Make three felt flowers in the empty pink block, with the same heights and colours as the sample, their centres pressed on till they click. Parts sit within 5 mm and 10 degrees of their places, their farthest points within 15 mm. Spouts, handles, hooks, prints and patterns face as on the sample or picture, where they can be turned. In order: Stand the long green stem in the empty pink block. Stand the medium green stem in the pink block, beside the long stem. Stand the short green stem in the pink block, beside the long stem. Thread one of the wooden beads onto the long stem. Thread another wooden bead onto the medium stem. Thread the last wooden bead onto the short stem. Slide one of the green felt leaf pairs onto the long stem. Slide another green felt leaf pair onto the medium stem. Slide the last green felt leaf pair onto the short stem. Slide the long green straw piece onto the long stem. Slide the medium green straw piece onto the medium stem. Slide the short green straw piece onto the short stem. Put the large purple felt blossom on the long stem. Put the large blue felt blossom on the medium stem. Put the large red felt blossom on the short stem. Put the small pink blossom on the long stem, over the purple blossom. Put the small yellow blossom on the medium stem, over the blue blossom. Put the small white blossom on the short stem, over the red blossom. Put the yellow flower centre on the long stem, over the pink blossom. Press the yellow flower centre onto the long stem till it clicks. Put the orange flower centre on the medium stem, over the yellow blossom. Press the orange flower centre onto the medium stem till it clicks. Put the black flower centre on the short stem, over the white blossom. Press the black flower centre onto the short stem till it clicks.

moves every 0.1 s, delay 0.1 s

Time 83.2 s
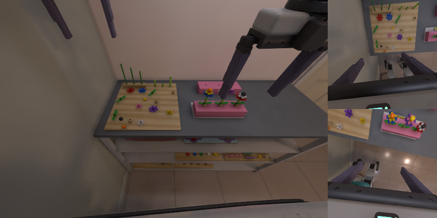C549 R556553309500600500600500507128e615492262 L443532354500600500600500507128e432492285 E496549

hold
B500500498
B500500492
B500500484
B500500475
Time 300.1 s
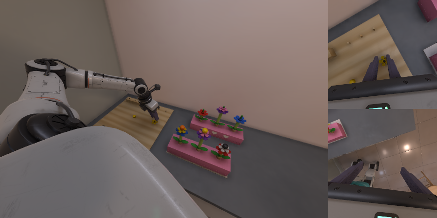C540 R596557227500600500562500422128e592495153 L487630383520596522573500431027e412538335 E551540

L499497500499483501500
L500497500499483501500
L500498501499484500500
L499498501499486500500
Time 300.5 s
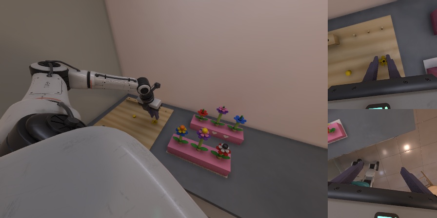C540 R596557227500600500562500422128e592495153 L487628383514596525588500452027e413540336 E551540

L499498500500489501500
L500499500500493501500
hold
hold
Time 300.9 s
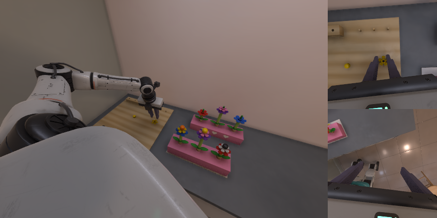C540 R596557227500600500562500422128e592495153 L487627383509596526595500468027e414542337 E551540

hold
L499504497500498499500
L498508494500496499500
L499512495500497500500
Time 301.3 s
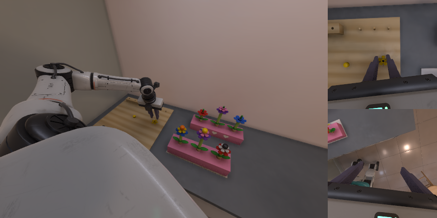C540 R596557227500600500562500422128e592495153 L486629383509596526595500470027e414542337 E551540

L499514498500498500500
L500512499
L500507500
L500503500
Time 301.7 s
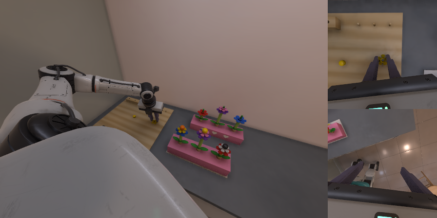C540 R596557227500600500562500422128e592495153 L486634382508596527596499473027e415543337 E551540

hold
L500500500500500500494
hold
hold
hold
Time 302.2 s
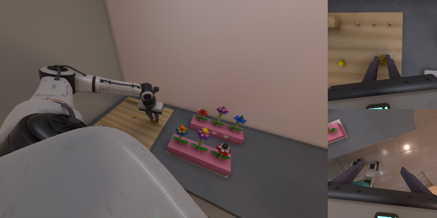C540 R596557227500600500562500422128e592495153 L486634382508596527596499473021e415544337 E551540

L500500500500500500494
hold
L500501500500500500494
hold
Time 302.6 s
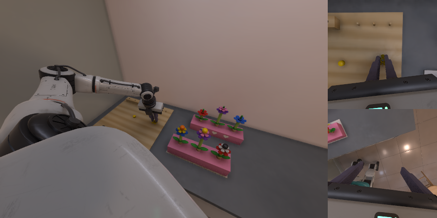C540 R596557227500600500562500422128e592495153 L486634382508596527596499473016e415544337 E551540

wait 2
L500494500
L501486499
L508474498500501500500
L518466496500502500500
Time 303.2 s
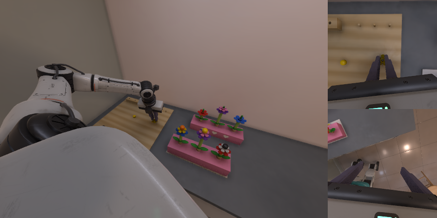C540 R596557227500600500562500422128e592495153 L486630381508596526596499473016e415543337 E551540

L527463494500502500500
L535464492500503500500e520513512
L539467491500503500500
L542469490500503500500
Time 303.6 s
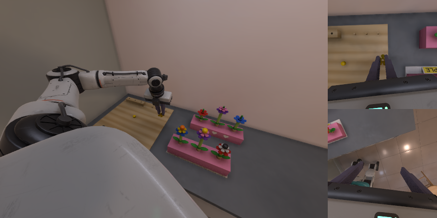C540 R596557227500600500562500422128e592495153 L499614378509596526595499469016e419546339 E551540

L543471489500503500500
L544472490500504500500
L545475490500504500500
L546476489500504500500
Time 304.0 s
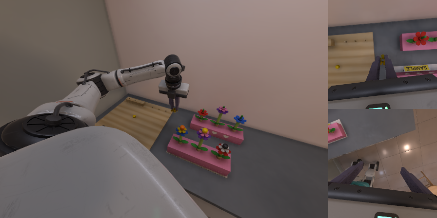C540 R596557227500600500562500422128e592495153 L518601374511596525593499464016e436553346 E551540

L546477489500504500500
L546478489500504500500
L547480488501504500500
L548481488501504499500e546487499
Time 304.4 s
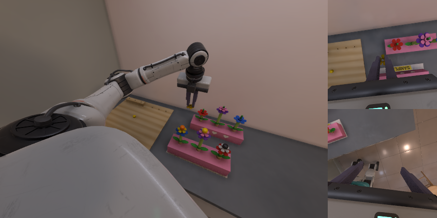C540 R596557227500600500562500422128e592495153 L538591369511596524591500458016e458554349 E551540

L549482488500504499500e544480497
L549482489500504499500e543480494
L549484488500504499500
L549486488501504499500
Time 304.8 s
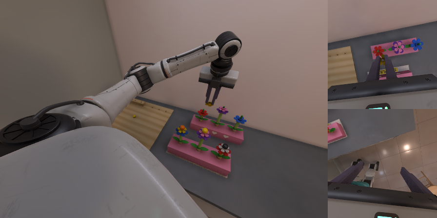C540 R596557227500600500562500422128e592494153 L559583364513596524588500453016e478547347 E551540

L550488488501504499500
L550491488501503499500
L550495488500503499500
L547501489500503500500
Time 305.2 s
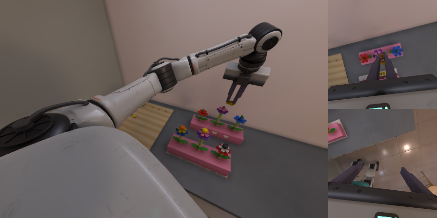C540 R596557227500600500562500422128e592495153 L581579358514596523586500449016e499541339 E551540

L539508491501502499500
L529514493501502499500
L516515497
L506512500
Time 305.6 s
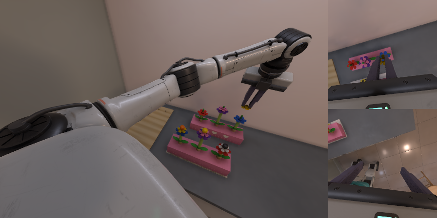C540 R596557227500600500562500422128e592495153 L596582354515596523584500446016e514538327 E551540

L501507501
hold
hold
hold
L500507500500498499500
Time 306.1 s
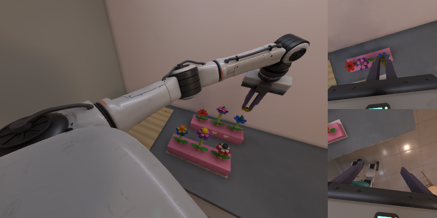C540 R596557227500600500562500422128e592495153 L597585354515596523584500446016e515539326 E551540

L500513500500496499500
L501518500500496500500
L501518500500497500500
L500515500
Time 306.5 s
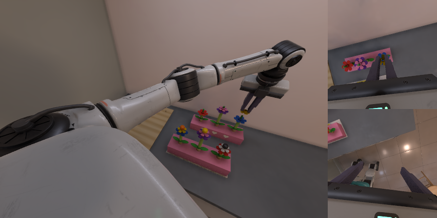C540 R596557227500600500562500422128e592495153 L597590354515596523586499449016e515542326 E551540

L500511501
L500510501
L500511501
L500515501
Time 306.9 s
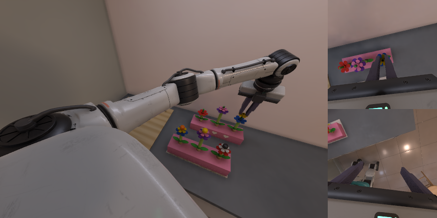C540 R596557227500600500562500422128e592495153 L597594355515596524587499450016e515545327 E551540

L500518502
L499519502
hold
hold
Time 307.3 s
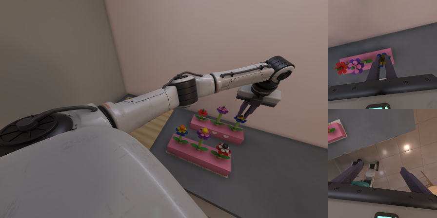C540 R596557227500600500562500422128e591495152 L597599355515596524587499450016e514547326 E551540

hold
hold
hold
L500500500500500500510
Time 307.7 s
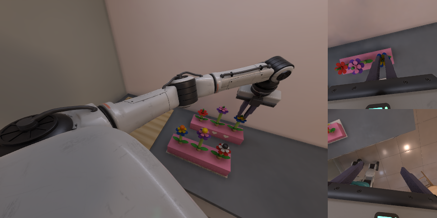C540 R596557227500600500562500422128e592495153 L597599355515596524587499450016e514547326 E551540

hold
hold
hold
L500499499
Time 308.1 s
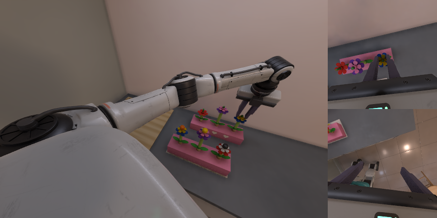C540 R596557227500600500562500422128e592495153 L597599355515596524587499450026e514547326 E551540

L498495495
L495490492e493496507
L490487490
L484486489500499500500
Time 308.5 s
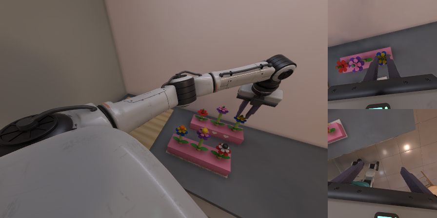C540 R596557227500600500562500422128e592495153 L596597353515596524587499450026e513546328 E551540

L472489492500498500500
L459494496499497501500
L449499501499495501500
L445501503499494501500
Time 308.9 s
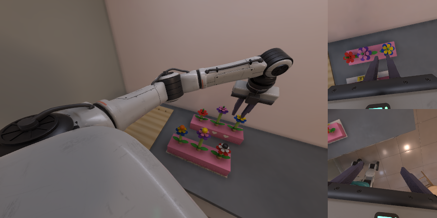C540 R596557227500600500562500422128e592495153 L585592350514596525588499453026e503548336 E551540

L443504504499494501500e454509521
L444505505499494501500e450498520
L444506505498493501500e450497516
L444507505498492501500e451501511
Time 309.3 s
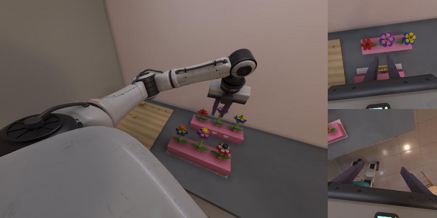C540 R596557227500600500562500422128e592495153 L561593351512596526592499460026e482551346 E551540

L444508505498492502500e451503507
L444508504498492501500e448499504
L444509504499492501500e448499500
L444510503499492501500e448498496
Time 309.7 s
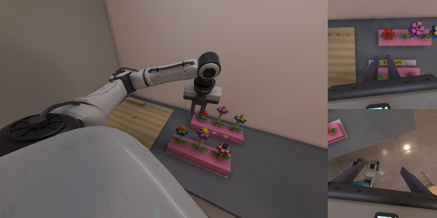C540 R596557227500600500562500422128e592495152 L536596353509596525596499471026e459552350 E551540

L444510503499491501500e446493493
L444510502498491501500e446489488
L445510501498491501500
L445510501499491501500
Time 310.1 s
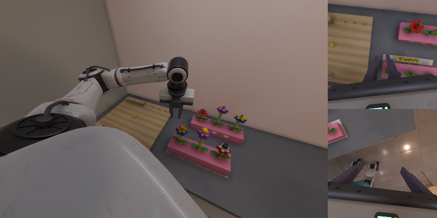C540 R596557227500600500562500422128e592495153 L512601355505597525599499484026e435549346 E551540

L445511500499492501500
L445511499499492501500
L445512499499492501500e455469465
L445512499498492500500e460468460
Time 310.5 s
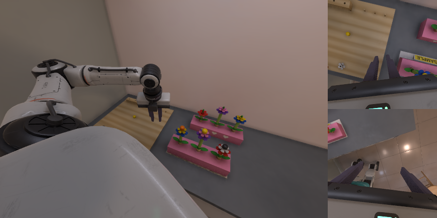C540 R596558227500600500562500422128e592495153 L488606355501597524600499496026e412538335 E551540

L446513499499492500500
L446513498499492500500
L446514497499493501500
L446515498499494501500
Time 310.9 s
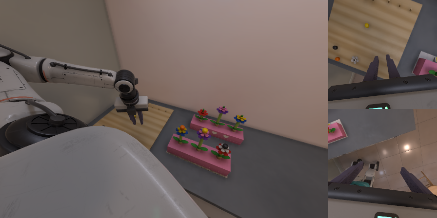C540 R596557227500600500562500422128e592495153 L464611354499597522600499508026e397523317 E551540

L447517498499495500500e487482464
L449517499499495500500
L457517499500495500500
L466517499500497501500
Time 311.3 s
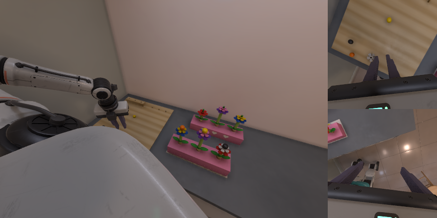C540 R596557227500600500562500422128e592495153 L442618353497598521599499517026e391515301 E551540

L478515499500498501500
L489511500
L496506500
hold
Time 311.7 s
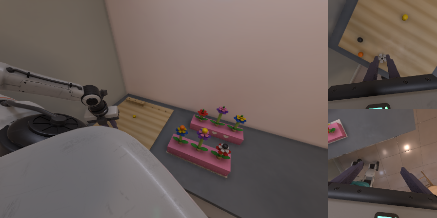C540 R596557227500600500562500422128e592495153 L431625353496598521598500520026e390513298 E551540

L500500500
hold
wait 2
L500507500499500500500
L500514500
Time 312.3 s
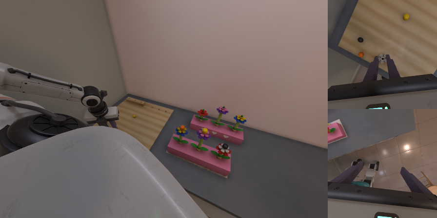C540 R596557227500600500562500422128e592495153 L431625353496598521598500520026e390513298 E551540

L500517500
L500517500
L500513499
L500508500
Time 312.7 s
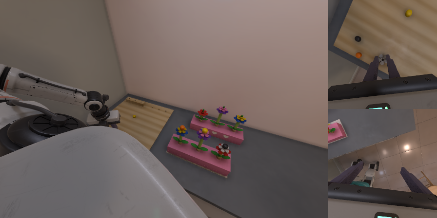C540 R596557227500600500562500422128e592495153 L431632353496598520598500520026e391516303 E551540

L500504500
L500501500
hold
L500500500500500500494
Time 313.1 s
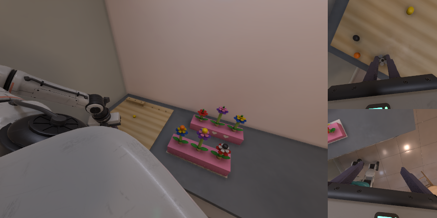C540 R596557227500600500562500422128e592495153 L431634353496598520598500520026e391517304 E551540

hold
hold
L500500500500500500494
hold
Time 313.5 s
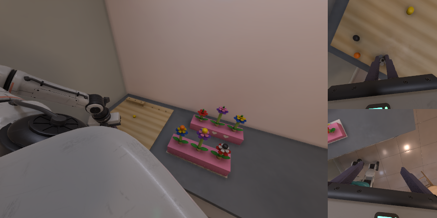C540 R596557227500600500562500422128e592495153 L431634353496598520598500520016e391517304 E551540

L500500500500500500494
hold
hold
hold
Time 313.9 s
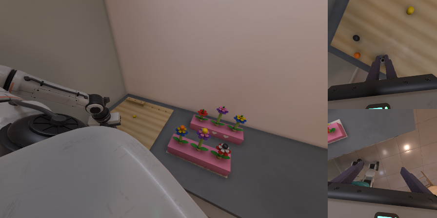C540 R596557227500600500562500422128e592495153 L431634353496598520598500520016e391517304 E551540

hold
L500494500500500500508e498500495
L502486501500501500500
L512479502500503500500
L524476504500506500500
